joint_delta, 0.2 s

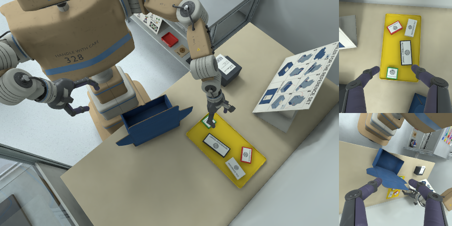R joints 139 17 -102 78 -68 60 56, 378 -59 1228, -7 48 -87, -40 79 47, 60, tips 0 -39 146, 0 38 147. L joints 112 24 -126 61 -63 11 -121, 593 362 977, 35 13 -93, 34 -94 0, 72, tips 0 44 146, 0 -44 147. Torso joints 491. Base. Camera 773 22 1860, -32 17 -93, 49 87 -1

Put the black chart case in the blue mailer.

R501502503504499498503499t500500500i500501500 L502503501506499497502501t500501500i500500500 B534484504
